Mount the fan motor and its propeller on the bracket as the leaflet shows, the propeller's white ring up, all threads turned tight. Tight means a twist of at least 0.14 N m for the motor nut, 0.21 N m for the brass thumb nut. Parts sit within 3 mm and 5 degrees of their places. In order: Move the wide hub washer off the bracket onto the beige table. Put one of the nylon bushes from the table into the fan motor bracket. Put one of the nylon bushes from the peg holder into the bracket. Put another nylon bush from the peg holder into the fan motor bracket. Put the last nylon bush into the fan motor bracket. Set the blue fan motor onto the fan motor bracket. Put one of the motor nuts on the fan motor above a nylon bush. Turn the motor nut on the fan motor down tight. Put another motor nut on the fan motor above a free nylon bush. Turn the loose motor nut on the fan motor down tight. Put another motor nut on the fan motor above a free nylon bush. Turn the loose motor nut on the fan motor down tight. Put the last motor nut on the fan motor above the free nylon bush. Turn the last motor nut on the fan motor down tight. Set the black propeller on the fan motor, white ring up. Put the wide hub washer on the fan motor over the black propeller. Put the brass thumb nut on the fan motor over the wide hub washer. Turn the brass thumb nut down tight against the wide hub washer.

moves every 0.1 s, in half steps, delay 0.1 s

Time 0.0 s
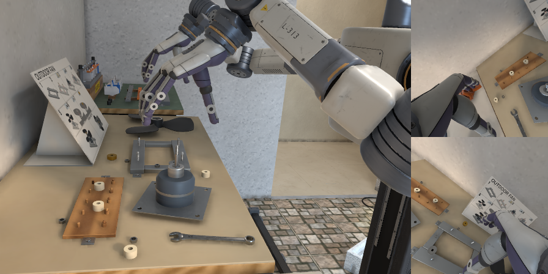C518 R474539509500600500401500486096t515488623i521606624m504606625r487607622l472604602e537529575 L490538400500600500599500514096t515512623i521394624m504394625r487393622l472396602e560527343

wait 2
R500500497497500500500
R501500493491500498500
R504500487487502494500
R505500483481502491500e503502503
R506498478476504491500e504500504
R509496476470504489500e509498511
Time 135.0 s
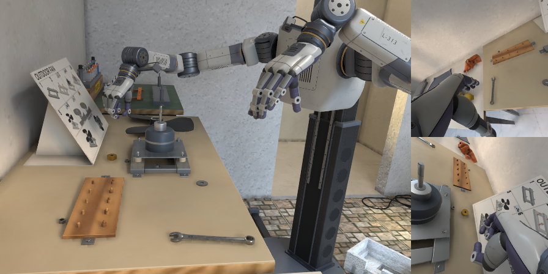C518 R435578535500600499457499410010t517529606i518564608m506543574r490541566l479539559e486541627 L538538428500600500586500550096t515512623i521394624m504394625r487393622l472396602e633526427

R520528445500472500500
R523532437500466500500
R525536431500462500500
R527536429500462500500
R528538428500460500500
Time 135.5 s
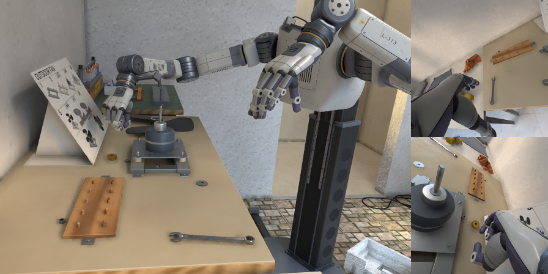C518 R440586519501600500486500401011t517528606i518565608m506543574r490541566l479539559e485546612 L538538428500600500586500550096t515512623i521394624m504394625r487393622l472396602e633526427

R527536429501462501500
R524534432501464501500
R523530440500468500500
R518524451499474501500
R513518465499480501500
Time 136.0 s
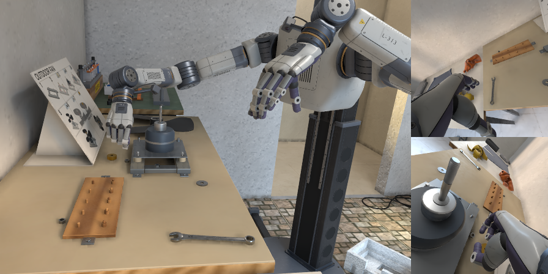C518 R446594505501600500513500401011t517528606i518565608m506543574r490541566l479539559e486548596 L538538428500600500586500550096t515512623i521394624m504394625r487393622l472396602e633526427

R505508483
R503502494
R500500500500500500500
hold
hold
R499512501
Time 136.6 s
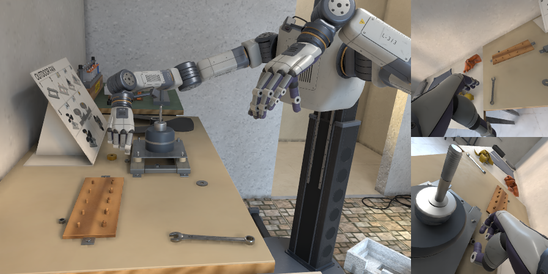C518 R447595501500600500519500402011t517528606i518565608m506543574r490541566l479539559e487548590 L538538428500600500586500550096t515512623i521394624m504394625r487393622l472396602e633526427

R499526501
R499538501
R499538501
R500532500
R500522500
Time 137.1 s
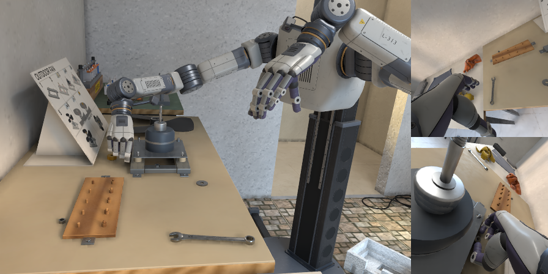C518 R447603502500600500519500402011t517528606i518565608m506543574r490541566l479539559e489551588 L538538428500600500586500550096t515512623i521394624m504394625r487393622l472396602e633526427

hold
hold
hold
Rt500505500i500495500
hold
hold
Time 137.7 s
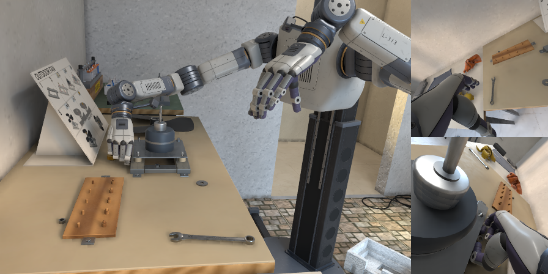C518 R447604501500600500519500402006t517531606i518562607m506543574r490541566l479539559e489551588 L538538428500600500586500550096t515512623i521394624m504394625r487393622l472396602e633526427

Ri500496500
Rt500501500i500496500
Rt500498500
Rt500499500i500499500
Rt501504498i501497498m500500498r500500498l500501499
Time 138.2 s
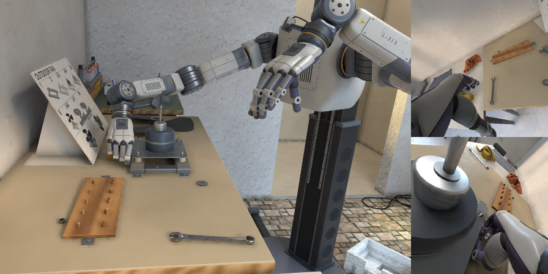C518 R447604501500600500519500402004t517532606i518558607m506543574r490541566l479539559e489551588 L538538428500600500586500550096t515512623i521394624m504394625r487393622l472396602e633526427

Rt501508496i501494497m500500497r500500497l501500497
Rt501509496i501493497m500500497
Rt501509496i501492497m500500497r500500497l501501497
Rm500500497r500500497l501500497
Rm500500497
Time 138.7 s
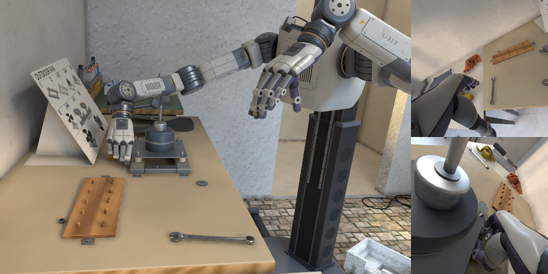C518 R447604501500600500519500402002t518534606i518558607m507543570r490541562l479540555e489551588 L538538428500600500586500550096t515512623i521394624m504394625r487393622l472396602e633526427

Rm500500497r500500497l500500498
Rm500500497l500500498
R500502500
R500492500m500500497r500501498l500501498
R500478503501502499500e492486509
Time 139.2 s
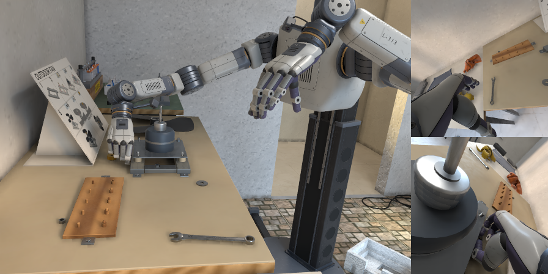C518 R447604501500600500519500402002t518534606i518558607m507543566r490540559l479539553e489551588 L538538428500600500586500550096t515512623i521394624m504394625r487393622l472396602e633526427

R500458508500506500500e487482526
R502446518500512500500m500501499r499501499l500501499
R506436535500518500500
R507434552500520500500
R509450568500522500500i502491496m500501499r500501499l500501500
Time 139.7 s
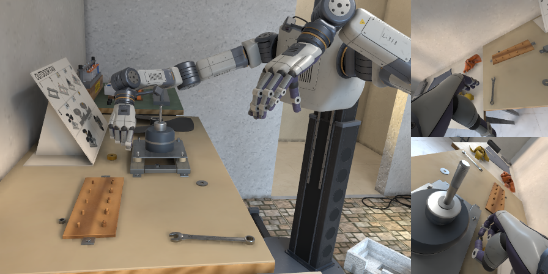C518 R448591508500600500508500400002t518534606i518558607m507544563r490542557l478541551e486547600 L538538428500600500586500550096t515512623i521394624m504394625r487393622l472396602e633526427

R512468579501522499500
R512486576501520499500
R510496566501516499500
R506500549500512500500
R505502537500508500500
